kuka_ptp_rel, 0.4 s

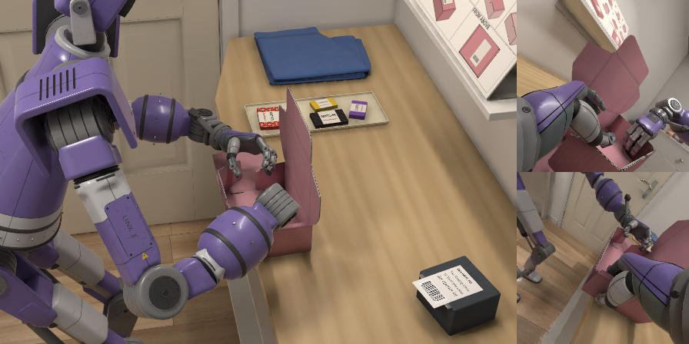R joints 43 36 -30 108 70 -81 -56, 390 -114 780, 0 -2 -100, -3 100 -2, 16, tips 15 37 125, 21 66 126, 4 69 126, -12 66 122. L joints 18 27 -9 93 126 -49 -35, 415 89 836, -5 -98 -18, -95 10 -28, 48, tips 16 -15 124, 21 -78 125, 4 -79 125, -11 -80 122. Torso joints 424. Base. Camera 143 -1427 2023, 15 78 -61, 98 -18 0

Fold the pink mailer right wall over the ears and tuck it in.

R: PTP_REL {A1 -0.96, A2 0.13, A3 0.98, A4 -1.26, A5 2.16, A6 1.35, A7 -2.60}
R: GRIP(0.0)
R: SET_thumb({thumb_x 3.3, thumb_y 23.8, thumb_z -11.5})
R: SET_index({index_x -1.1, index_y -13.1, index_z -5.0})
R: SET_middle({middle_x 0.0, middle_y -9.8, middle_z -3.3})
R: SET_ring({ring_x 0.0, ring_y -3.2, ring_z -0.5})
L: PTP_REL {A1 0.88, A2 3.02, A3 -1.41, A4 6.86, A5 -3.86, A6 2.97, A7 3.71}
L: GRIP(0.0)
L: SET_thumb({thumb_x 1.7, thumb_y -26.3, thumb_z -7.1})
L: SET_index({index_x -1.0, index_y 17.0, index_z -3.5})
L: SET_middle({middle_x 0.0, middle_y 11.6, middle_z -2.1})
L: SET_ring({ring_x 0.1, ring_y 1.7, ring_z 0.1})
